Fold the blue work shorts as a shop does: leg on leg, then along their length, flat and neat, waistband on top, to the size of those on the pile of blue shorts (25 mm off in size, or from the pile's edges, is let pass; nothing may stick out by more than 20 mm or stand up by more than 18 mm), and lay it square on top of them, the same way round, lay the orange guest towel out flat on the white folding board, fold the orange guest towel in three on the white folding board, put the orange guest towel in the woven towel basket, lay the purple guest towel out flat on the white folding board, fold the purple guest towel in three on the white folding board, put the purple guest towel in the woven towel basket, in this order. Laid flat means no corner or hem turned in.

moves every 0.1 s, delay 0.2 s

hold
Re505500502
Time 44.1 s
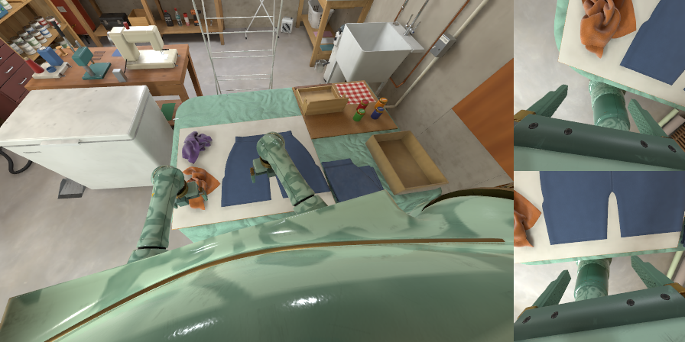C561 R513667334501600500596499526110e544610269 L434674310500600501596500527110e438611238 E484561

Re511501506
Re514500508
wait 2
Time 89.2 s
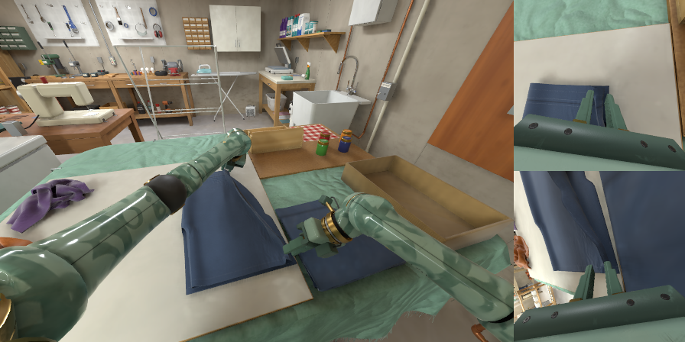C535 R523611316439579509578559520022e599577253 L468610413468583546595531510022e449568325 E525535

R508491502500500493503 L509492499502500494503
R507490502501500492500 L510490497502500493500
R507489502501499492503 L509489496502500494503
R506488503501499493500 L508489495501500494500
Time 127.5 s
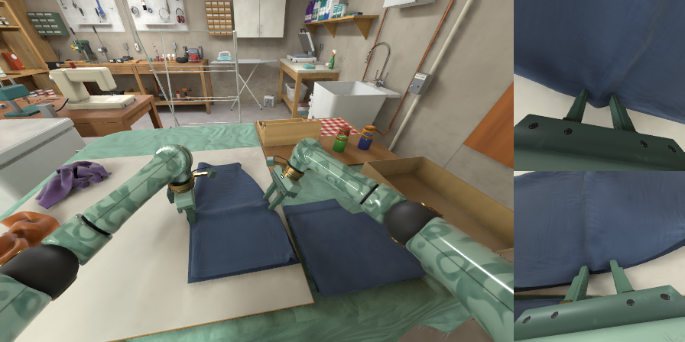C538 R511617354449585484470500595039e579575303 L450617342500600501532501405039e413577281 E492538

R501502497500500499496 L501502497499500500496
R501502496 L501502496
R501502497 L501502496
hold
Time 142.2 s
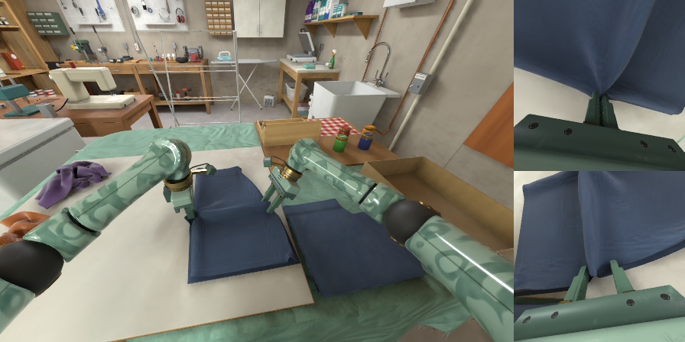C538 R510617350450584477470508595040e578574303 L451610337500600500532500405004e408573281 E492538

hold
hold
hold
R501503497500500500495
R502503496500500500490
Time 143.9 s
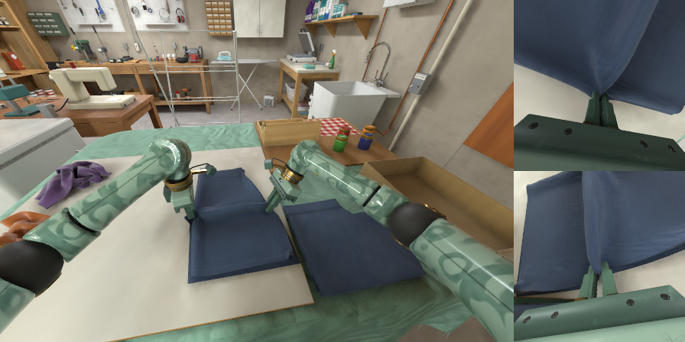C538 R510617347450584477470509595010e581575302 L451610337500600500532500405004e408573281 E492538

R501503499500500499500
hold
hold
hold
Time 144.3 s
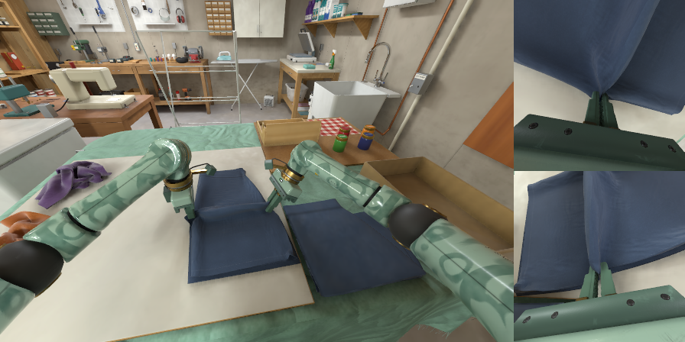C538 R510617347450583477469508595007e581575302 L451610337500600500532500405004e408573281 E492538

R501501499 L500499500
R501499499501501499500 L499498500500501500500
R500496499502501498500 L499497500500501499500
R500493499502501498500 L500496500500502498500
R500490500503502499500 L500495499501502498500
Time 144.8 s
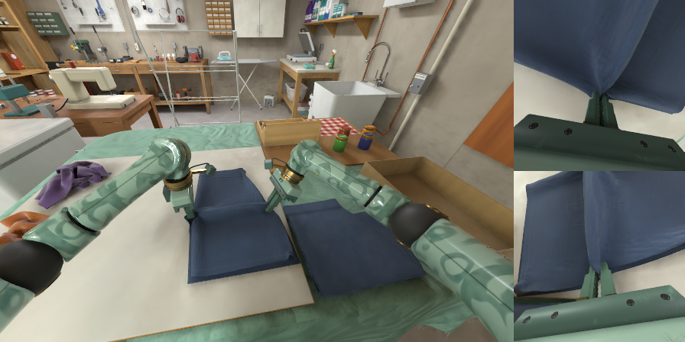C538 R510616347450584478470508595007e581575302 L451610337500600500531500405004e408573281 E492538

R500488501503502499500 L500494499501502498500
R500486500503502498500 L500494499500503498500e500502499
R499486500503502498500 L500495500500503498500
R500489501503501498500 L500496500501502498500
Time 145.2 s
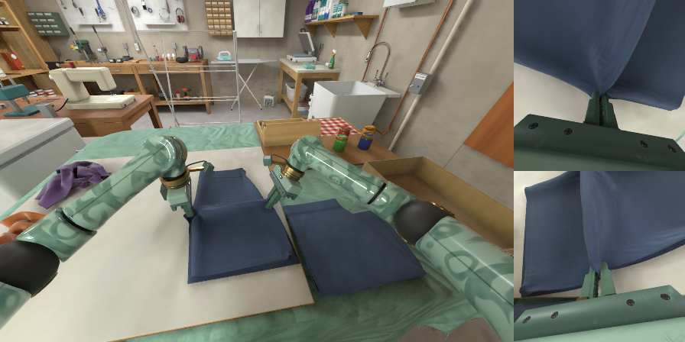C538 R510612347452586483473504596006e583573302 L451608337504600501528500404004e407572281 E492538

R500490501503501499500 L500496499501502499500
R500492500502501499500 L500497499500502499500
R500495499 L500497500
R500497500
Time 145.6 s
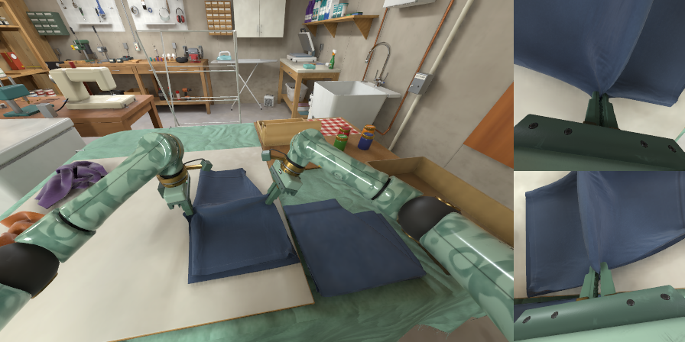C538 R510607348454588488476501597006e584571303 L451606337506600502525500403004e407573280 E492538

hold
R500499499
hold
hold
hold
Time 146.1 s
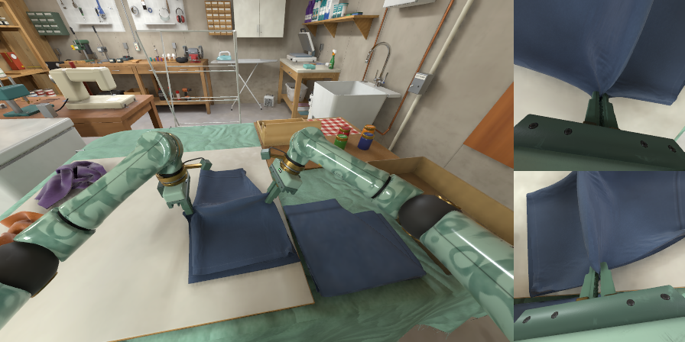C538 R510606348454588488476500597006e584570303 L451606337506600501524500403004e407573280 E492538

R500498499 L501498499
R500494499501501500500e500495499 L501494499e497490499
R501489499e500489497 L500489499e495480498
R501484499e498483496 L500484498501500500500e496475497
R500481499e496479496 L500482498e498473496
R500478499e496476496 L499478499e500470496
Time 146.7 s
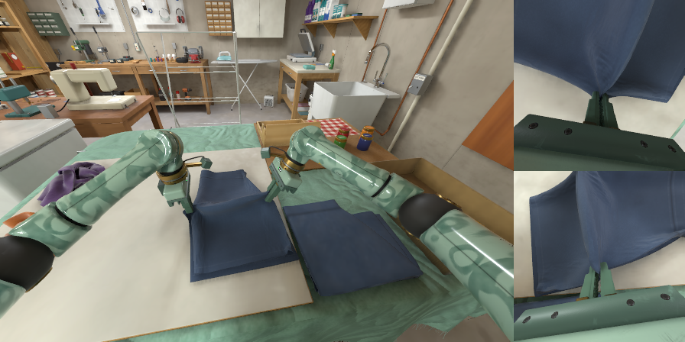C538 R510606349454588489477500597006e584570304 L451605338506600501524500403004e406571282 E492538

R500475499e496475496 L499474499e501468497
R500474499e496475496 L500474499e501469497
R501477500e496477496 L500477500e503473496
R500480500e496478495 L500480499e504476496
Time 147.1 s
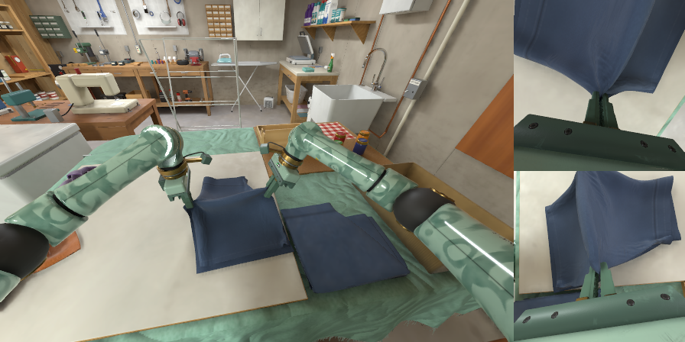C538 R509604353454588489476500597006e582569306 L450604342506600502524501403004e405566284 E492538

R500479499e496478495 L500480499e503476496
R500479499e496478496 L500479499e503476496
R500480500e496479496 L500480499e504477496
R500479500e496479496 L501480500e504477497
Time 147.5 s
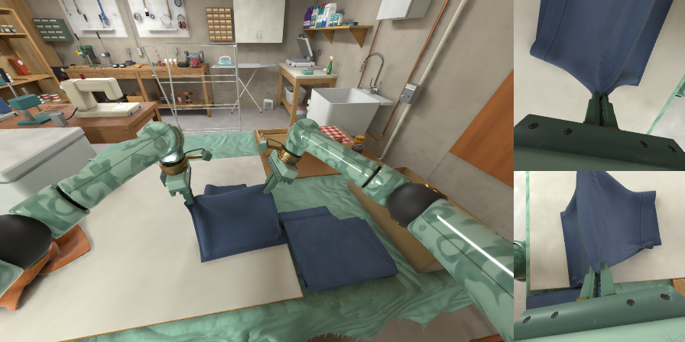C538 R509604357454588489476500597006e580568308 L450604346507600502524500403004e406564286 E492538

R500479499e497479496 L500480500e504478497
R501480499e497479496 L500480499e503478496
R500481499e496480496 L500481499e503478496
R500481500e495480496 L500481499e504479497
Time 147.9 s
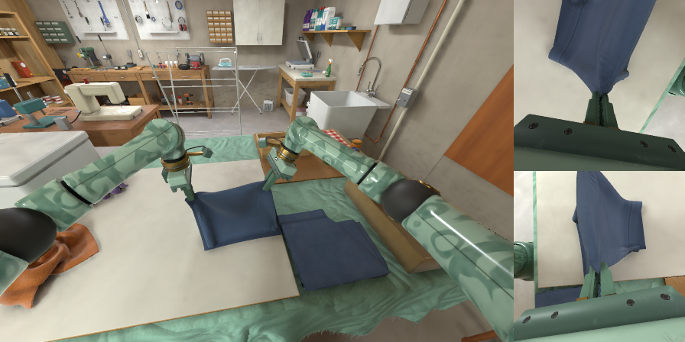C538 R508604360454588489476500597006e577567309 L449604350506600502524500403004e407562288 E492538

R500480500e496479496 L500479499e504478497
R500480499e496479496 L500480499e504478497
R501480499e496479496 L500480499e504478497
R501479499e496478497 L500479499e504478497
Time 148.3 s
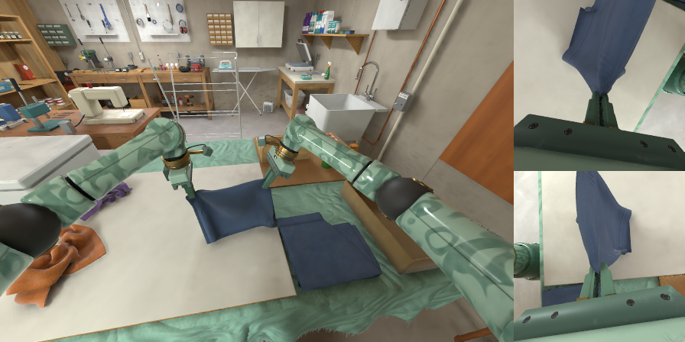C538 R508605363454588489476500597006e575567311 L449604352507600502524500403004e408561290 E492538

R500478500e496478497 L500478500e504476498
R500479500e495479497 L500479500e504477498
R500479499e496479497 L500479499e504478498
R500479499e496479497 L500479499e504478498
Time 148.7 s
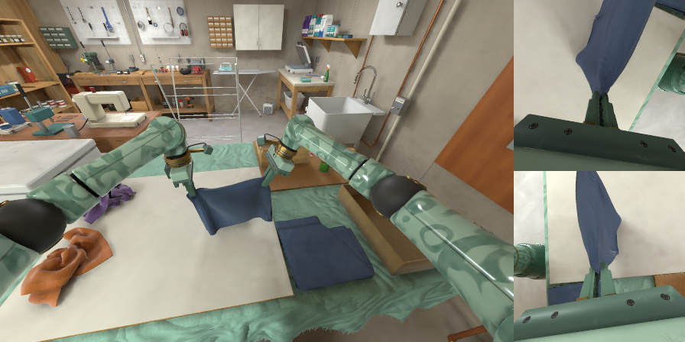C538 R507605365454588489476500597006e572565312 L449604355507600502524500403004e410560291 E492538

R500479499e495479497 L500479499e504478498
R500479499e495478497 L500479499e504478498
R501480500e495478497 L500480500e504478498
R500483500e495480497 L500483500e504479498
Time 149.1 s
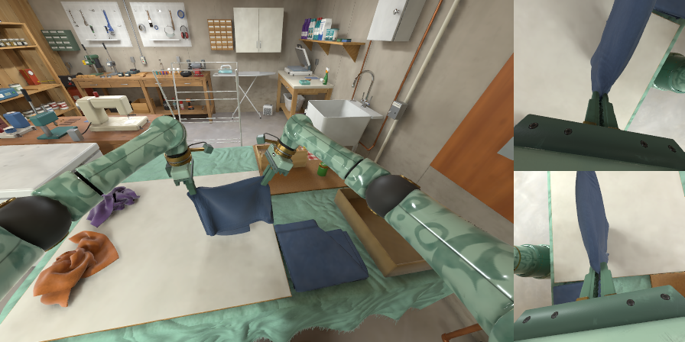C538 R507606368454588489476500597006e570567313 L448605357506600502524500403004e411561293 E492538

R500487499e495485498 L500487499e503484499
R500492499 L500492499500500500500
R501496500500500500500 L500496499
hold
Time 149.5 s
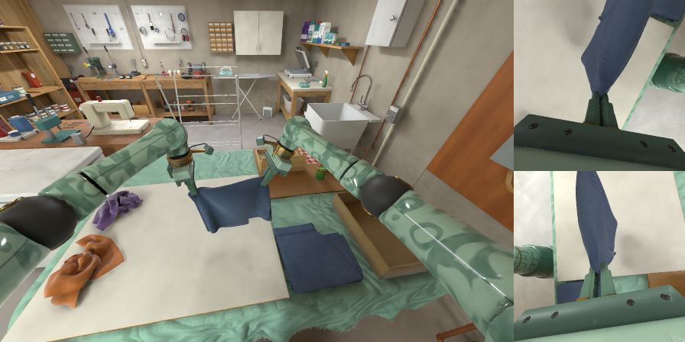C538 R507608369454588489476500597006e567566313 L448607359506600502524500403004e413560293 E492538

hold
R500498499
hold
hold
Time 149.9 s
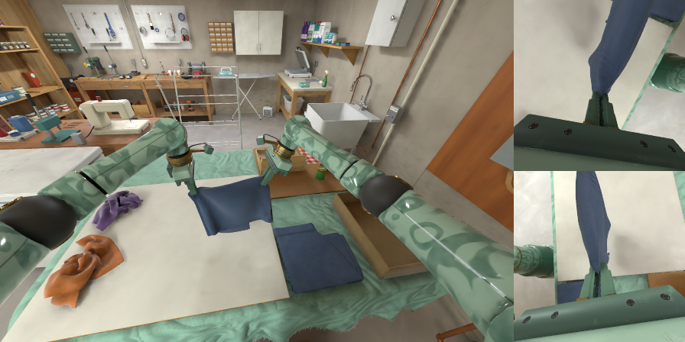C538 R507607369455588489476500597006e567566313 L448607359507600502524500403004e413560293 E492538

hold
hold
hold
hold
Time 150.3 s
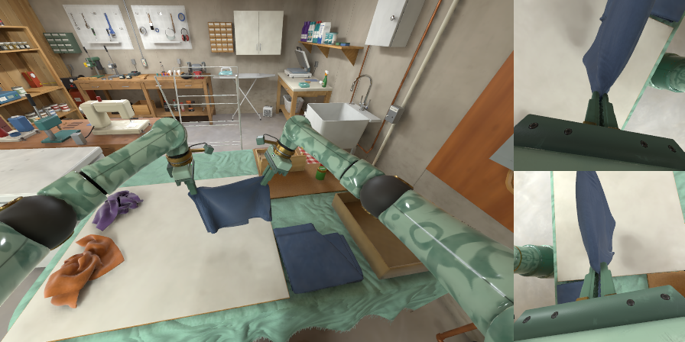C538 R507607369455588489476500597006e567566313 L448607359507600502524500403004e413560293 E492538

hold
hold
hold
hold
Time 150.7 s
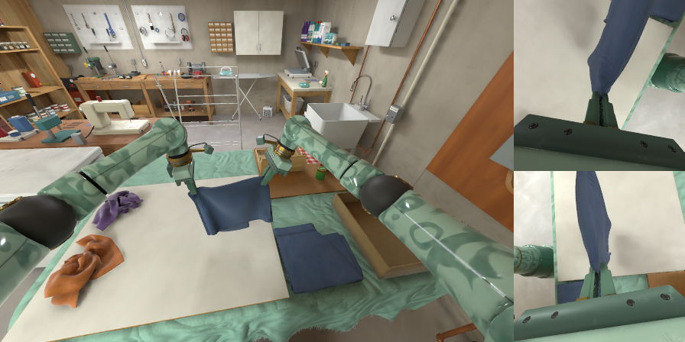C538 R507607369455588489476500597006e567566313 L448607359507600502524500403004e413560293 E492538

hold
hold
hold
hold
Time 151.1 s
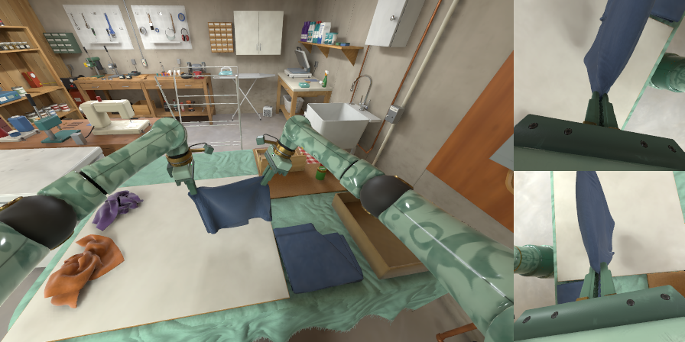C538 R507607369455588489476500597006e567566313 L448607359507600502524500403004e413560293 E492538

hold
hold
hold
hold
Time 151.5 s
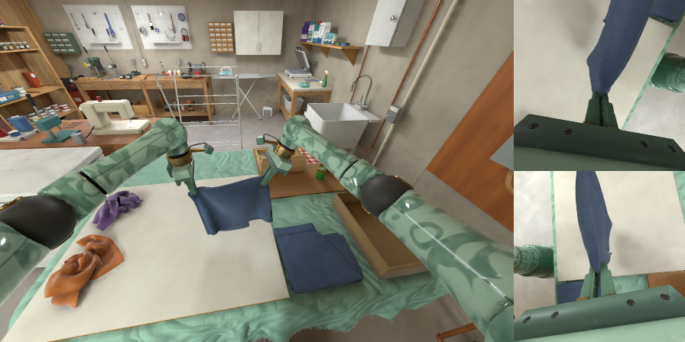C538 R507607369455588489476500597006e567566313 L448607359507600502524500403004e413560293 E492538

hold
hold
hold
hold
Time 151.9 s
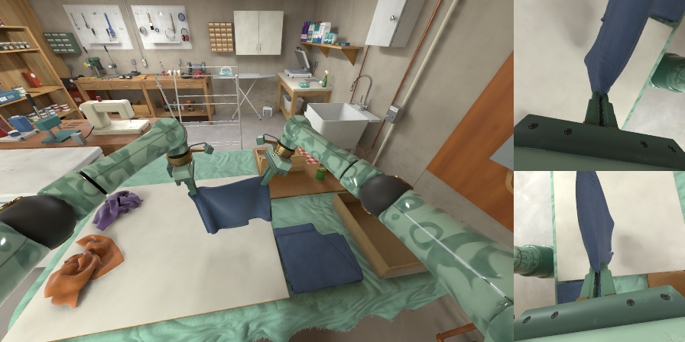C538 R507607369455588489476500597006e567566313 L448607359507600502524500403004e413560293 E492538

hold
hold
hold
hold
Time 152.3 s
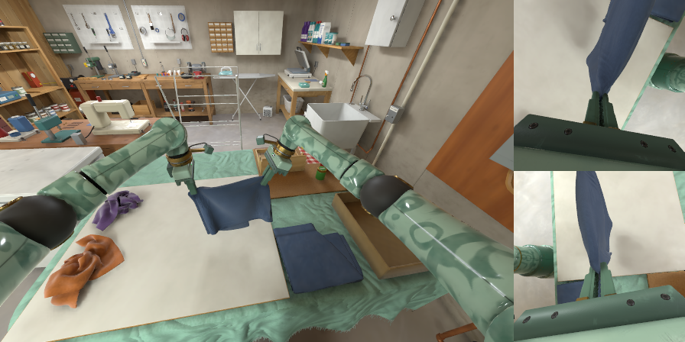C538 R507607369455588489476500597006e567566313 L448607359507600502524500403004e413560293 E492538

hold
hold
hold
hold
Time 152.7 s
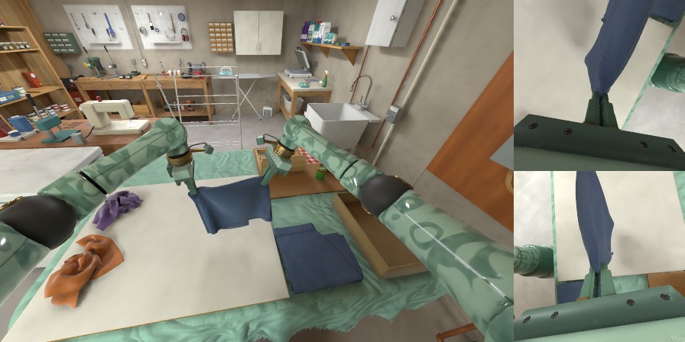C538 R507607369455588489476500597006e567566313 L448607359507600502524500403004e413560293 E492538

hold
hold
hold
hold
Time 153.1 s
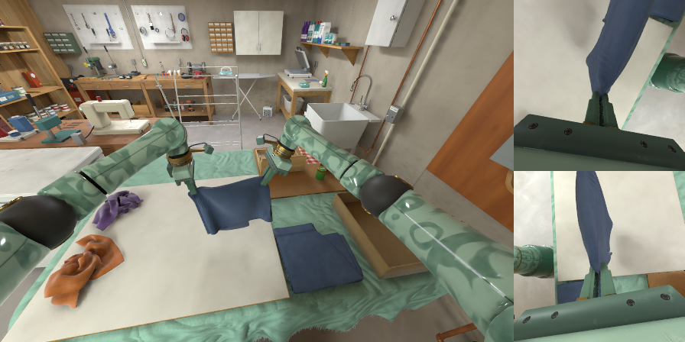C538 R507607369455588489476500597006e567566313 L448607359507600502524500403004e413560293 E492538

hold
hold
hold
hold
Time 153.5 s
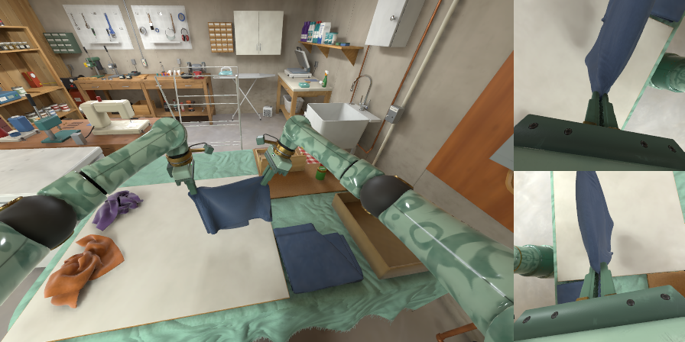C538 R507607369455588489476500597006e567566313 L448607359507600502524500403004e413560293 E492538

B500499500
B499494500
B498487500
B497480500
B495473500
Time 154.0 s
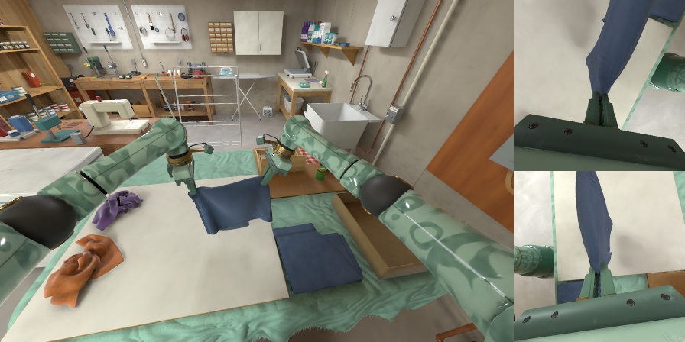C538 R507607369455588489476500597006e568566313 L448607359507600502524500403004e413560293 E492538

B494466500
B494461501
B493457501
B492453500
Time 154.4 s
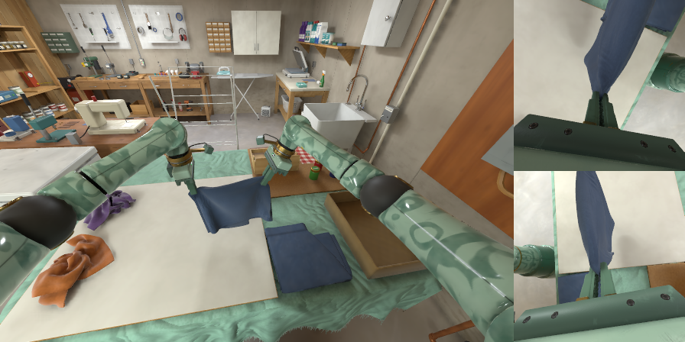C538 R507607369455588489476500597006e570566313 L448607359507600502524500403004e415560293 E492538

B492451500
B492449500
B492449500
B492449501
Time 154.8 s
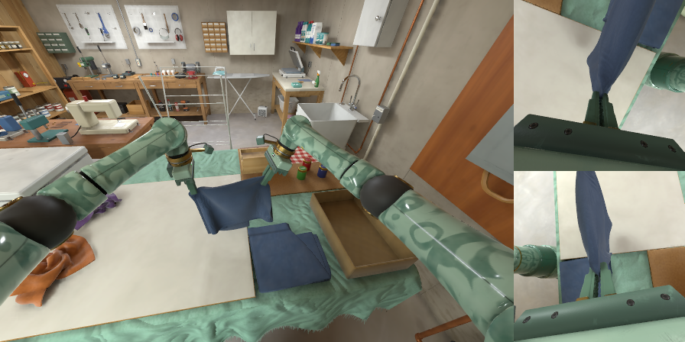C538 R507607369455588489476500597006e567566313 L448607359507600502524500403004e413560293 E492538

B492451501
B493455500
B493459500
B494464500
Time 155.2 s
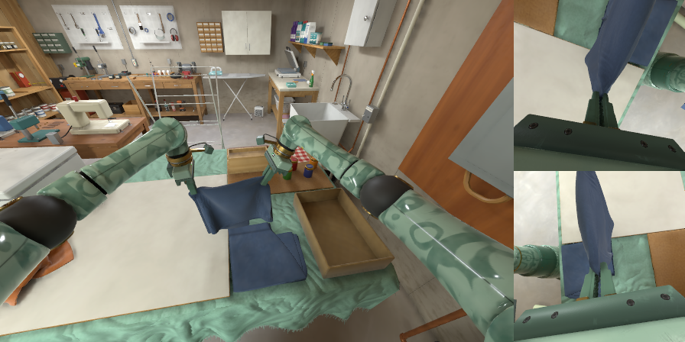C538 R507607369454588489476500597006e570566313 L448607359507600502524500403004e415560293 E492538

B495469500
B496476500
B497483501
B499490500
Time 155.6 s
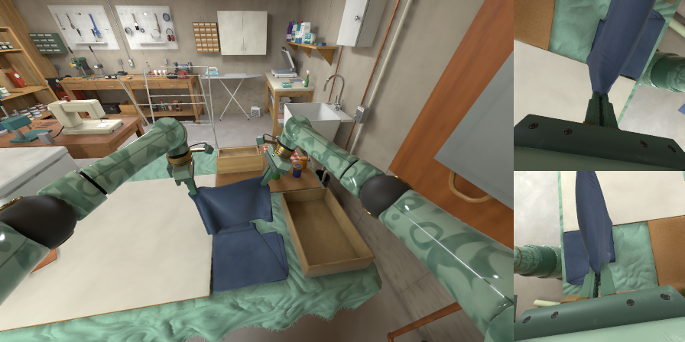C538 R507607369454588489476500597006e567566313 L448606359506600502524500403004e412560293 E492538

hold
hold
hold
L500499499
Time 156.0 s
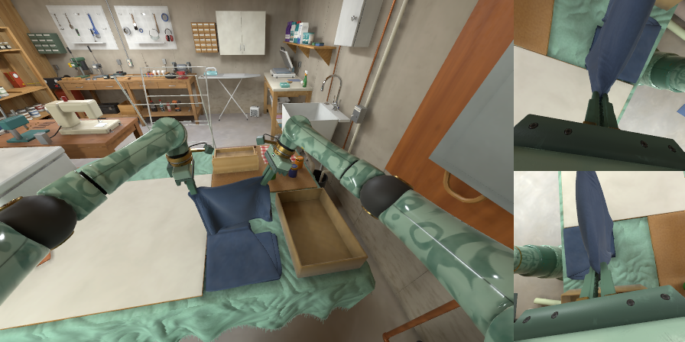C538 R507607369454588489476500597006e567566313 L448606359506600502524500403004e412560293 E492538

hold
hold
hold
hold
